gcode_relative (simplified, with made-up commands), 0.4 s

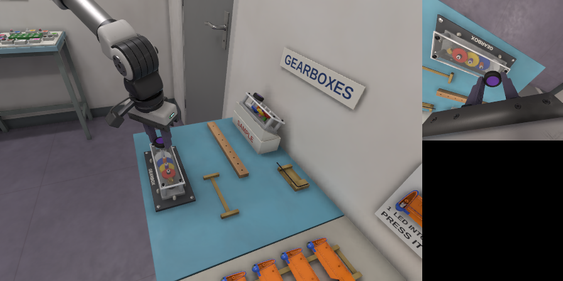R 573 -208 85, 17 0 -99, -2 100 0, 36. Base. Camera 241 -512 444, 70 33 -63, 47 -88 5

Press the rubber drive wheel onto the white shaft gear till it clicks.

G91 G1 X-0.4 Y0.2 Z-3.6 A-0.2 B-0.5 C0.0 S0.0
